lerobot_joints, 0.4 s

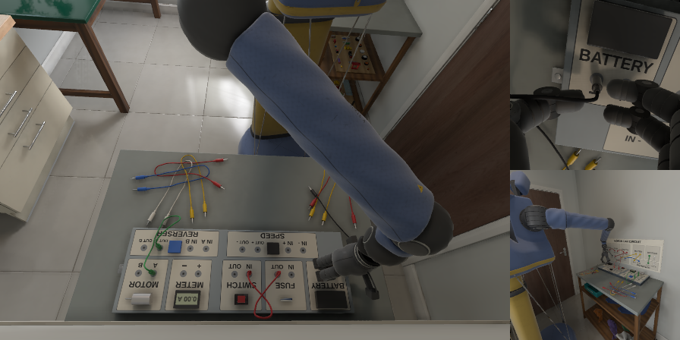R joints 85 24 -113 71 -65 3 -127, 896 -179 68, 0 0 -100, -7 -100 0, 20, tips 0 -22 159, 15 21 160, -15 20 160. Torso joints 861. Base. Camera 961 -481 793, -49 17 -86, 21 97 8
{"j1.pos": 85.1, "j2.pos": 24.0, "j3.pos": -112.7, "j4.pos": 70.9, "j5.pos": -64.9, "j6.pos": 3.2, "j7.pos": -127.4, "grip.pos": 13, "thumb_x.pos": 0.0, "thumb_y.pos": -22.0, "thumb_z.pos": 158.9, "index_x.pos": 15.2, "index_y.pos": 21.0, "index_z.pos": 160.3, "middle_x.pos": -15.2, "middle_y.pos": 20.4, "middle_z.pos": 160.4, "t1.pos": 861.3, "forward.pos": 0.0, "left.pos": 0.0, "turn_left.pos": 0.0}

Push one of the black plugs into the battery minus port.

{"j1.pos": 85.3, "j2.pos": 23.5, "j3.pos": -112.8, "j4.pos": 70.3, "j5.pos": -65.7, "j6.pos": 3.8, "j7.pos": -127.5, "grip.pos": 13, "thumb_x.pos": 0.0, "thumb_y.pos": -21.6, "thumb_z.pos": 159.0, "index_x.pos": 15.2, "index_y.pos": 20.2, "index_z.pos": 160.2, "middle_x.pos": -15.2, "middle_y.pos": 20.4, "middle_z.pos": 160.5, "t1.pos": 861.4, "forward.pos": 0.1, "left.pos": 0.1, "turn_left.pos": 0.0}
